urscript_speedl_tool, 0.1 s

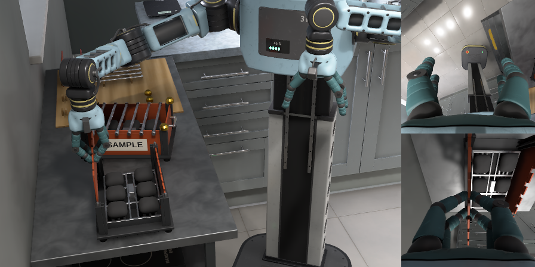R -295 784 1226, 1 100 1, 98 -1 19, 0, tips 19 -6 130, 19 8 130, -19 7 130, -19 -6 130. L 242 664 1227, 0 100 0, -95 0 33, 112, tips 19 66 131, 19 -66 131, -19 -66 131, -19 66 131. Base. Camera 960, -2 51 86, 100 4 0

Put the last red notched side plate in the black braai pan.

speedl(in_tool([-0.002, 0.001, 0.011, 0.00, 0.00, 0.00]), a=5) # right
rq_move(255) # right
set_thumb([0.000, 0.000, 0.000]) # right
set_index([0.000, 0.000, 0.000]) # right
set_middle([0.000, 0.000, 0.000]) # right
set_ring([0.000, 0.000, 0.000]) # right
speedl(in_tool([0.000, 0.000, 0.000, 0.00, 0.00, 0.00]), a=5) # left
rq_move(0) # left
set_thumb([0.000, 0.000, 0.000]) # left
set_index([0.000, 0.000, 0.000]) # left
set_middle([0.000, 0.000, 0.000]) # left
set_ring([0.000, 0.000, 0.000]) # left
set_base([0.000, 0.000, 0.00])
